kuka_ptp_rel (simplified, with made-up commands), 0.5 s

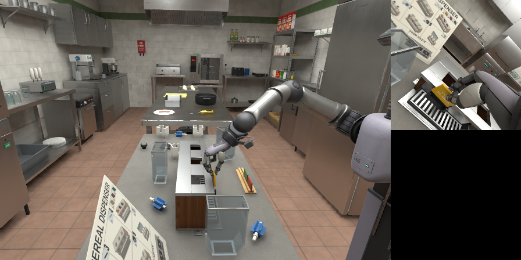R joints 119 16 49 75 -85 -41 64, 645 -6 178, 3 13 -99, 100 0 3, 0, tips 13 32 104, 20 44 106, 6 45 106, -9 36 47. Torso joints 737. Base. Camera 740 656 563, -4 -94 -33, -100 4 2

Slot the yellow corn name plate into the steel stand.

PTP_REL {A1 -0.46, A2 1.14, A3 0.56, A4 0.88, A5 -1.51, A6 -0.13, A7 0.48}
GRIP(0.0)
